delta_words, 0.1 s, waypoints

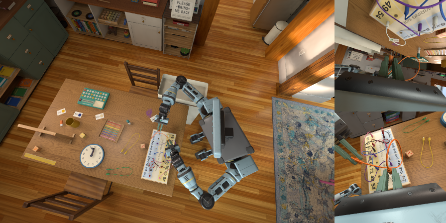R -26 1189 270, -20 71 -68, -96 0 28, 12. L 55 1198 169, -29 58 76, -93 0 -36, 12. Base. Camera 1417, 3 94 34, 100 -4 0

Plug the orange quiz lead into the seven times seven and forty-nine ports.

R down 121 away 7 ccw 3 close 12 L left 1 down 115 away 22 cw 4 close 12 B499499500
